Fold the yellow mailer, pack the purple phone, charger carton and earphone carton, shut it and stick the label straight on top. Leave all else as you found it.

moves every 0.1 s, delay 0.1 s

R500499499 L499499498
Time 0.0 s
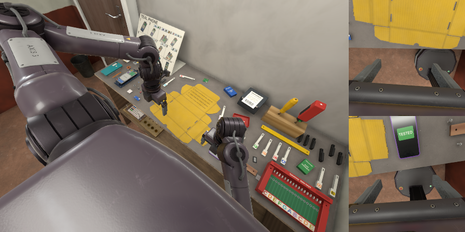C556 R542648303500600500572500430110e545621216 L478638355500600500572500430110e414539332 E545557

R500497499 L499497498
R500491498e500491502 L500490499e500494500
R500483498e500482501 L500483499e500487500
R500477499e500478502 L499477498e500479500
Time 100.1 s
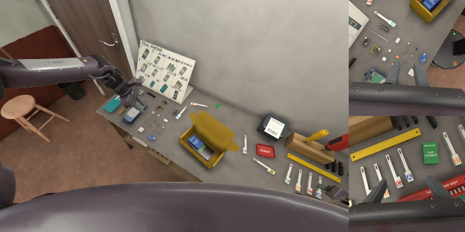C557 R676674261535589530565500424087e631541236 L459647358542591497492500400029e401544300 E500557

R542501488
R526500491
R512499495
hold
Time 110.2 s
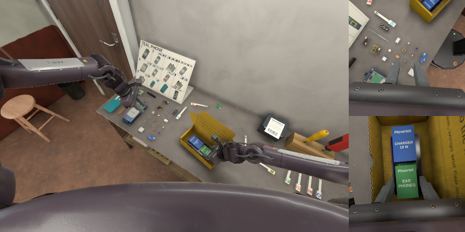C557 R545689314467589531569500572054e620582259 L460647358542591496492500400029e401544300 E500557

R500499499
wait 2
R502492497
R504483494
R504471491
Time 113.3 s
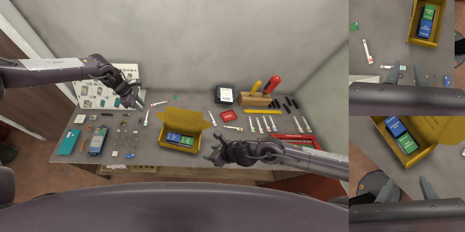C557 R540664306468589531569500572054e627570254 L460647358542591496492500400029e402544300 E500557

B501517453
B501513462
B501509474
B500505486
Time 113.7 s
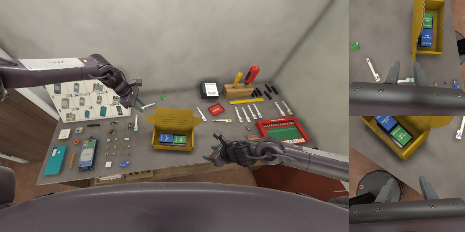C557 R540664306468589531569500572054e627570254 L460647358542591496492500400029e402544300 E500557

hold
hold
hold
hold
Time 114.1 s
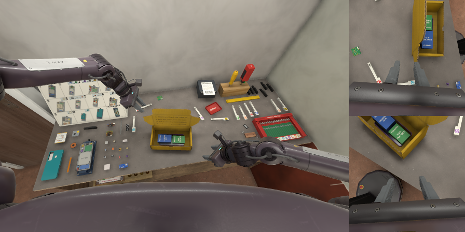C557 R540664306467589531569500572054e626570254 L460647358542591496492500400029e401544300 E500557

hold
hold
R498497507500496500474 L498502491500498500500
R497493517500491500500 L497505484500497500500
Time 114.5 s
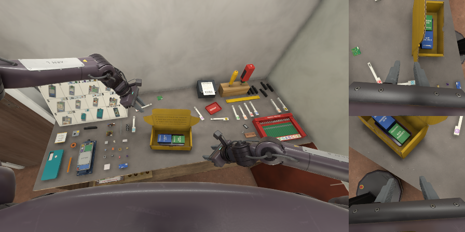C557 R540664307467589530568500574054e626570255 L459647356542591497493500400029e400544299 E500557

R494489531500484499500 L497507481500497500500
R492485544500477499500 L497506483500497500500
R491482552499474499500 L497503489
R491482553499473498500 L499501496500499500500
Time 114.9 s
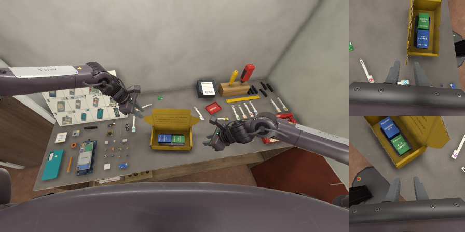C557 R537658325460590519541500591028e621574267 L458650350542591499497500400029e396546296 E500557

R491482551500474498500
R492483547500476499500e468497548
R494486534500482499500
R496490521500488499500
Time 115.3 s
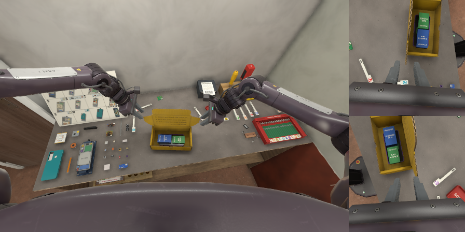C557 R534651345457590503507500600028e609573285 L459650349542591499498500400029e395546294 E500557

R498496509
hold
R501500499500500500500
hold
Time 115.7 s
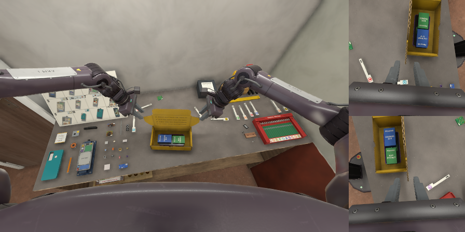C557 R533650348458591501502500600028e606573289 L458650350542591499498500400029e395546295 E500557

R500499499
R500500499 L500500499
R498505499 L502504500
R495511499 L505510500
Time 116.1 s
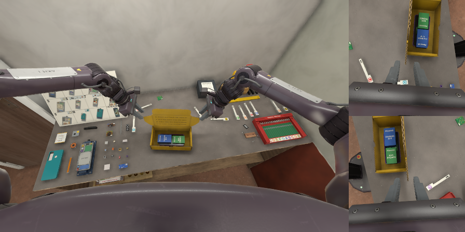C557 R533651348458591501502500600028e606573289 L459651350542591499498500400029e396546295 E500557

R492518500 L509518500
R490523500501501500500 L512523500
R491520499 L510520500
R494513499 L507513499
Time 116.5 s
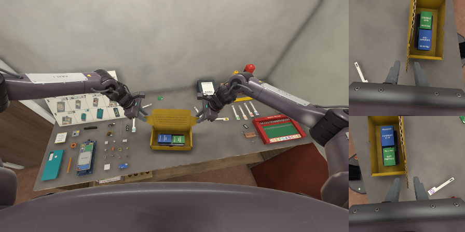C557 R529660348458591501503500600028e602577290 L463660350542591498498499400029e400552298 E500557

R497506499 L503506498
hold
hold
hold
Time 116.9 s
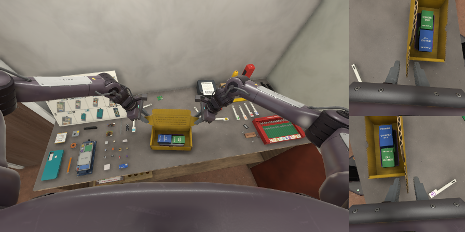C557 R528662348458591502503500600028e601578290 L464662350542591499498500400029e401553299 E500557

L500499499
hold
L500498499
hold
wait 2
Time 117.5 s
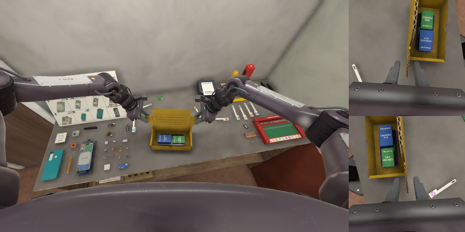C557 R528662348458591502503500600028e601578290 L464661350542591499498500400029e401553299 E500557

R500499499500500500472 L500499499501501500471
hold
L499499499500500500500
hold
hold
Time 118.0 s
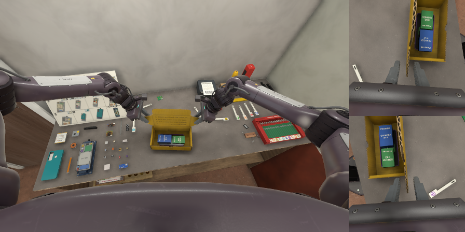C557 R528662348458591502503500600017e601578290 L464661350542591499497500400024e401552299 E500557

hold
hold
hold
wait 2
R500499497500507502500 L501499497500492498500
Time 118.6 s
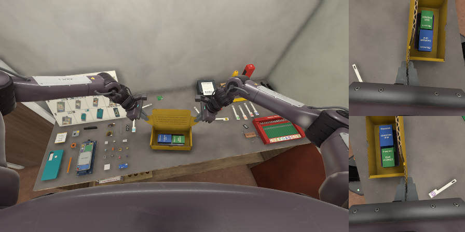C557 R528662348458591501503500600002e601578290 L464661350542591499497500400002e401552299 E500557

R499498495501516504500 L501499495500483496500e485507488
R498498492502524508500 L502499492501476492500e477508480
R497498491503530511500 L503499491502470488500
R495498491505534513500 L505499490504466487500
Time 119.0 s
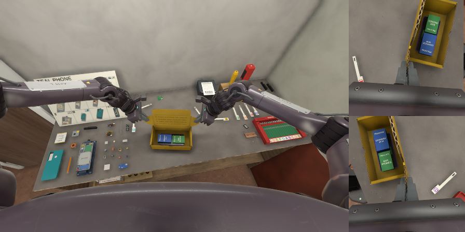C557 R527661346456588518536498593003e608581281 L464661348545588516530502405003e391555291 E500557

R494498491507536514500e519509464 L505499490505464486500
R492498491508537514500 L506499490507463486500
R492499492509536513500 L507499491508463487500
R492499493510534512500 L508499492509466488500e497521488
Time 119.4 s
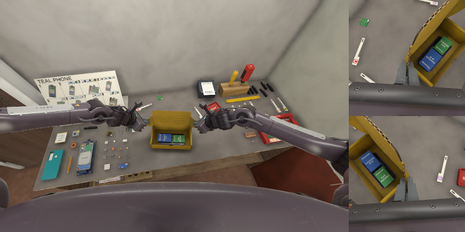C557 R525661343463580547575496566003e614587268 L466661345540580545571504430003e384564280 E500557

R492499493510531511500 L508499493510469489500e504522496
R492500494509529509500 L508501493509471490500e510525502
R493501494508527507500 L507502493508473492500
R493502494507525505500e470521517 L506502493507476494500
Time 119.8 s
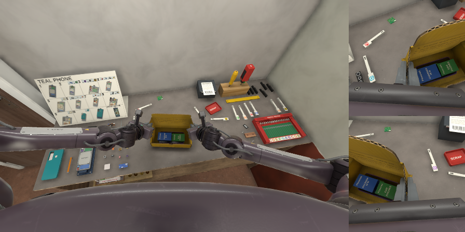C557 R523661341485569571597497524003e606598265 L469661342519569570596503471003e388574282 E500557

R494504492506522503500e464516527 L505504492506478496500
R495505491505518501500e462515525 L504506491505481498500
R498507489503510500500e473510514 L502508489504490499500
R500508489503503499500 L500508488503498501500
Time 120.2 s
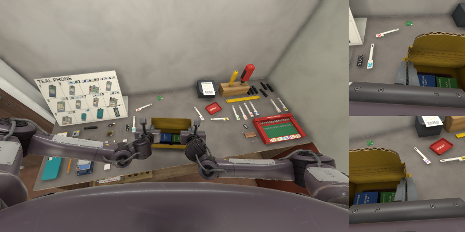C557 R521664336506563578600500492002e592604274 L471664338499563578600499503002e399582287 E500557

R500508490 L500509489503500501500
R500511490501500499500 L500512489502500501500e511512501
R500515489500500499500 L500515488501500502500e508519494
R500518488499500498500 L500519487500500502500e506521491
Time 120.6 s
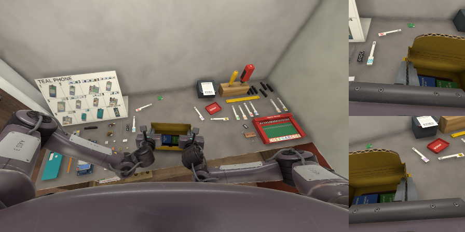C557 R520666334506556583600501492003e588606275 L470666336499556583600498503003e407585293 E500557

R501519490499501498500 L499519488499500502500e506519490
R501517492499501498500 L499517491499500503500e505515492
R501512495 L499513494
R501508497
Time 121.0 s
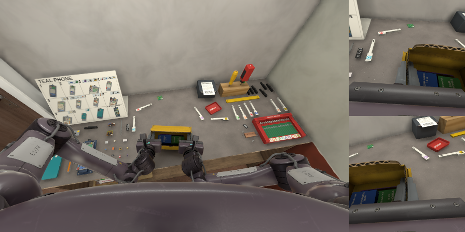C557 R520671332505551586600502493003e586609273 L471670334500551586600497501003e411591291 E500557

R501505498495501498500 L500506497
L500505497
hold
R501505498496501498520
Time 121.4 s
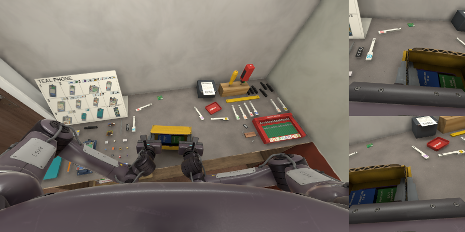C557 R520671332506551586600501492003e586609273 L470671333499551586600498502002e411591291 E500557

hold
hold
hold
hold
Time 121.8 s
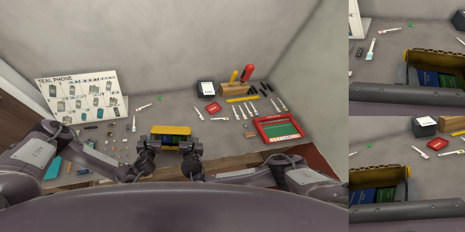C557 R521672331507553585600500492018e585609273 L470671333499551586600498502002e411591291 E500557

hold
R499499501
R499499500499500500500
R500499500
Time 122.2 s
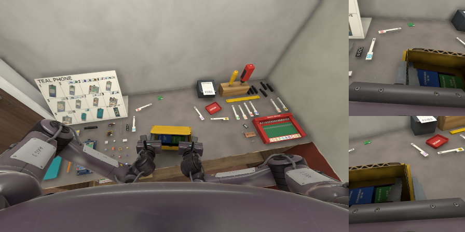C557 R520672331507554584600500491023e585609273 L470671333499552586600498502002e411591291 E500557

hold
hold
R499495492e501502495
R499489483500499500500e502505487
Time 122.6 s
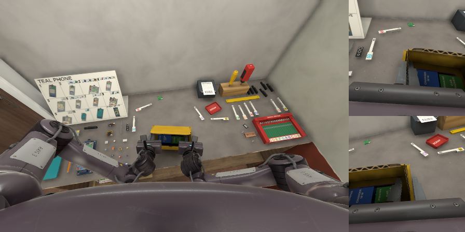C557 R520671330507555584600500491023e586609272 L470671333499552586600498502002e411591291 E500557

R500484474501495498500e510506475
R504480472503489495500e522503466
R512482479505480491500e541489467
R518486488506472488500e556470476
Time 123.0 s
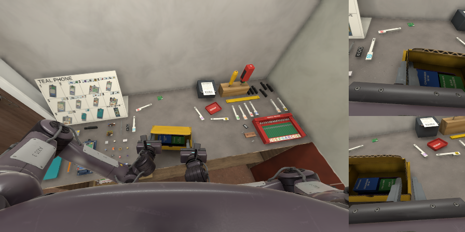C557 R523664320497552586599492508023e596609260 L471671333499552586600498502002e411591291 E500557

R520488494507467487500e559453489
R518489497508464486500e554443499
R515488500508463486500
R511486502508463488500
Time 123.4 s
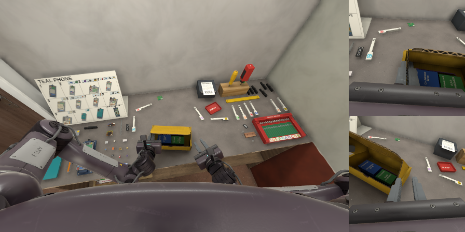C557 R530659319463546581579469553023e618587257 L470671333499552586600498502002e410591291 E500557

R505485504510464493500
R500487504512465499500
R495492505514466506500
R492495505516467511500
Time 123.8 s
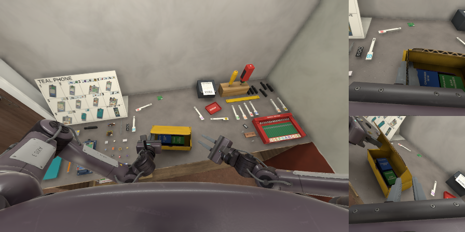C557 R530653321422530556539453579023e625573257 L470671333499552586600498502002e410591291 E500557

R490495504516467514500
R489495504516467515500
R489494504516468515500
R490495503514470514500
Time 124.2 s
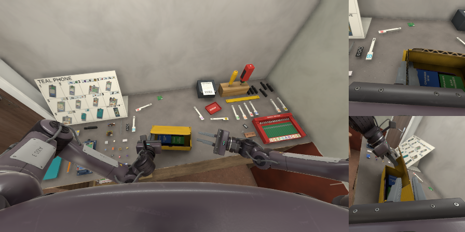C557 R526651322402504521515441579023e617582267 L470671333499552586600498502002e410591290 E500557

R492496501510477510500
R495497500507486506500
R497498499504493503500
hold
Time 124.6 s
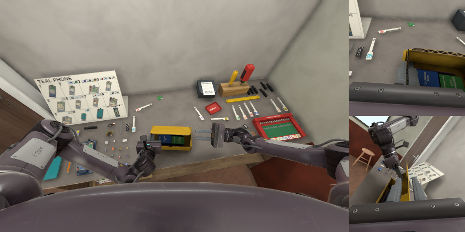C557 R524650323400492496503433574023e609588274 L470671333499552586600498502002e411591290 E500557

hold
R500500500
R499500500
R493500500501501500500
R486500500503501500500
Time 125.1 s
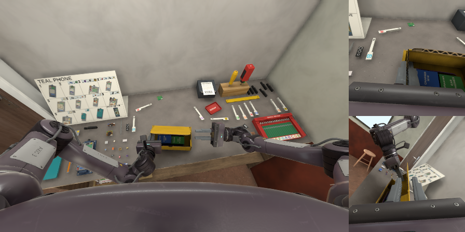C557 R523650323400492497503432574023e609588275 L470671333499552586600498502002e410591290 E500557

R480499499
R477497500
R480498499
R485499499e494501507
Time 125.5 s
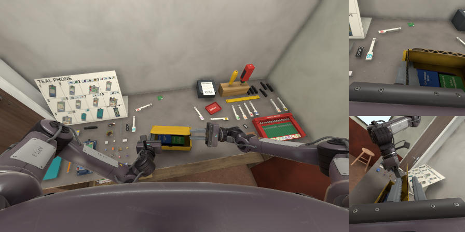C557 R515650323400492497503431572023e606589277 L470671333499552586600498502002e411591290 E500557

R492499499e496500505
Re499500502
hold
hold
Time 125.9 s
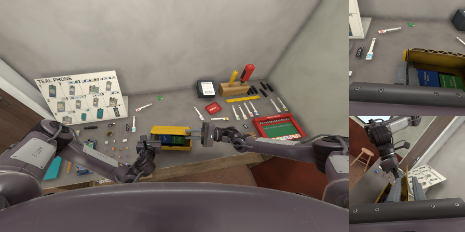C557 R512650323400492497503431572023e606589278 L470671333499552586600498502002e411591291 E500557

R500500500500501500478 L500504498497500502520
hold
hold
hold
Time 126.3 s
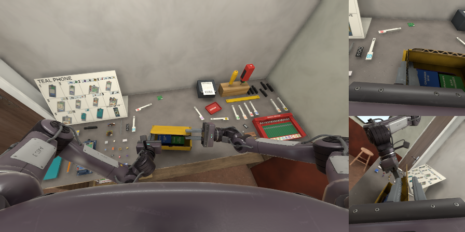C557 R513650323400492498504431572003e606589278 L470671332499552585600499502008e411591290 E500557

hold
hold
hold
L500499498
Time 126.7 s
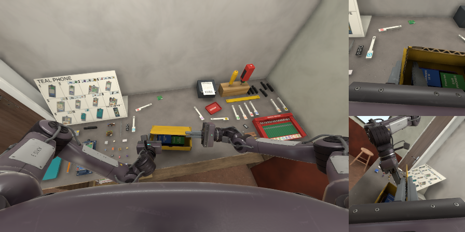C557 R513649323400492497504431572002e606589278 L470672332498554584600500502022e410591290 E500557

hold
hold
L500496492496502500540e484495492
L499491485491505499540e468490483
L497486479487509498540e451482472
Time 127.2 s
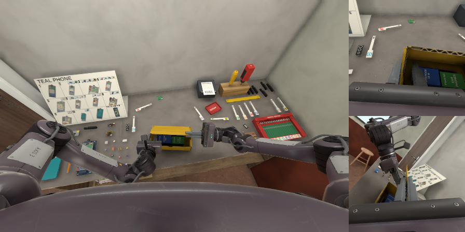C557 R512650323400492497504431572002e606589277 L470671329501560580600500499022e403589286 E500557

L496483475484513498540e444473464
R499500498503500500500 L490482478486518499531
R499502497507500500500 L483484484488523499500
R499504495513500499500 L478487489489526501500
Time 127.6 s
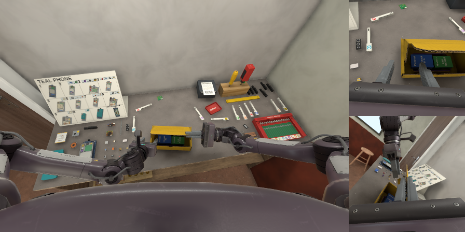C557 R513650323400492497503429570002e606589278 L467664321517573566598496478063e381574270 E500557

R499507492521500499500 L475488494490528503500
R499511491529500499500 L481486498491530505500
R499513491535500498500 L490483500491529509500
R500515492539500498500 L501484502491528513500
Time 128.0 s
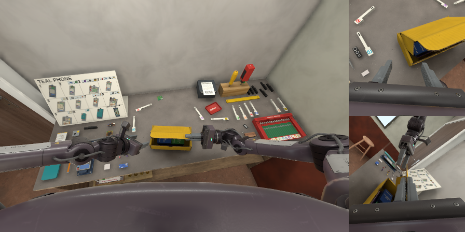C557 R513654319400495495502409541002e604589281 L459658320536582544580496441063e374560262 E500557

R500517494541500498500 L511488504491528515500e518492543
R501518497542501498500 L518493505492528516500e529493556
R501518498541501498500 L523498506492527517500
R501516499540500498500 L527502505492527516500
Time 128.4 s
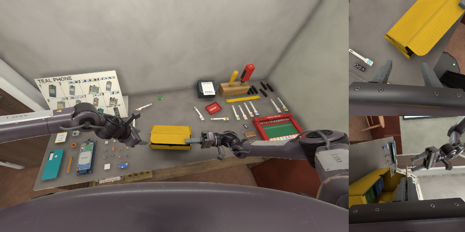C557 R512662317400501494500402482003e599591283 L464654321529594518549501413063e384557283 E500557

R501515500538500498500 L527502505492527516500
R500513501534500498500 L527503504493526515500
R500510501529500498500 L529505504494524514500
R500505499513500499500 L531509501495519511500
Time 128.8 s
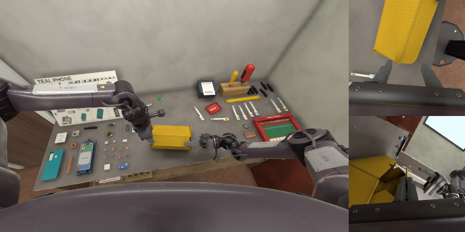C557 R512668318400507497498428430002e595593285 L477656324507600497507497400063e409557303 E500557

R500499496491500500500 L534512500497512507500e555505522
R500493493474500501500 L530514498499506504500e543507513
R500490492466500501500 L522511498
R499492493473500501500 L512507497
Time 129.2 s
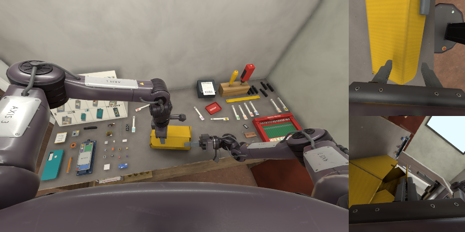C557 R512667316400504495498411455002e597592283 L490662324499600494495494400063e427560310 E500557

R498496495487500501500 L504503498
hold
hold
hold
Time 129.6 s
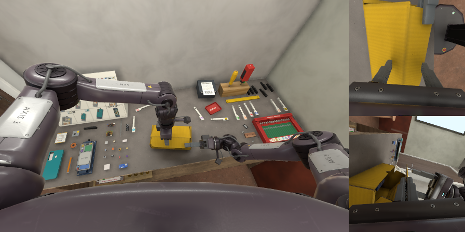C557 R512666315400503494499406466002e598592282 L491662324500600494496494400063e428560310 E500557

hold
R499499499
L498500499
hold
hold
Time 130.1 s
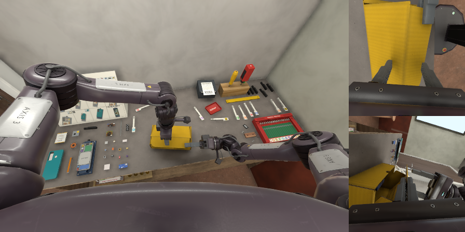C557 R512666315400503494499406466002e598592282 L491663324500600494496494400063e428560310 E500557

L499499499
hold
R499499499500500500514 L499501500499500500500
L500503501
L500505501499500500500
L501506501
